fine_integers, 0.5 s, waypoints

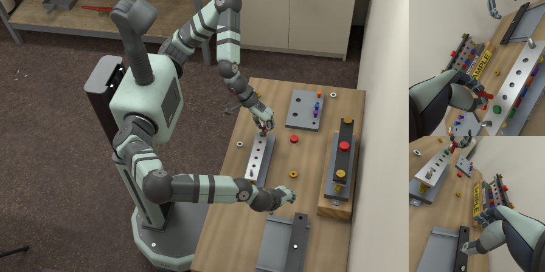R 557 -245 156, 0 0 -100, 50 87 0, 58, tips 13 4 105, 17 74 105, 3 75 106, -10 75 102. L 448 47 167, 4 1 -100, -97 26 -4, 13, tips 13 -26 104, 20 -51 105, 5 -52 105, -8 -36 48. Base. Camera 685 -955 1461, -27 56 -78, 95 28 -13
55711,-24524,15594,-8110,-30296,-14,5836,1268,370,10464,1719,7443,10538,299,7490,10573,-1036,7502,10235,44809,4655,16736,-18900,24629,-273,1293,1263,-2572,10442,2041,-5053,10497,510,-5199,10506,-832,-3559,4785,0,0,0

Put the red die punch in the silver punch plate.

55760,-24511,15567,-8113,-30296,1,5870,1276,377,10463,1715,7463,10537,302,7509,10574,-1032,7522,10234,43418,3098,15486,-18842,24660,-238,8,1265,-2884,10342,1974,-4924,10473,507,-4949,10396,-832,-3559,4934,-1,0,-2
